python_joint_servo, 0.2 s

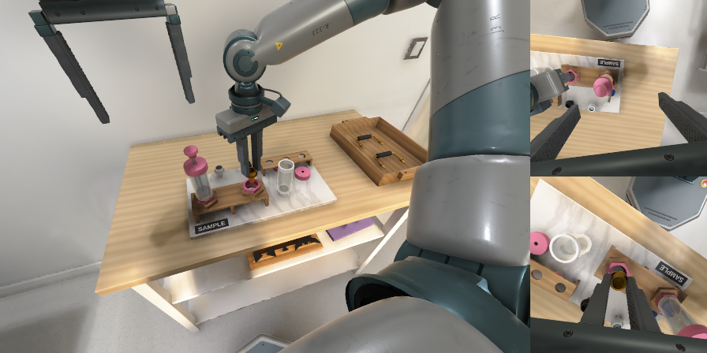R joints -44 141 48 124 -64 66 -124, 484 -217 1029, -1 1 -100, -18 98 1, 25. L joints 125 9 -91 84 -56 98 -102, 521 -48 1230, 0 0 -100, 0 100 0, 128. Torso joints 664. Base. Camera 126 -43 1392, 61 -37 -70, -52 -86 0
right.servo_j([-0.766, 2.457, 0.846, 2.162, -1.117, 1.146, -2.171])
right.gripper.move(0.025)
left.servo_j([2.188, 0.149, -1.580, 1.470, -0.971, 1.707, -1.779])
left.gripper.move(0.128)
torso.move(0.664)
base.move(0.000, 0.000, 0.000)

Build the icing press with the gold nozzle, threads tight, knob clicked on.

right.servo_j([-0.775, 2.463, 0.841, 2.164, -1.133, 1.135, -2.168])
right.gripper.move(0.022)
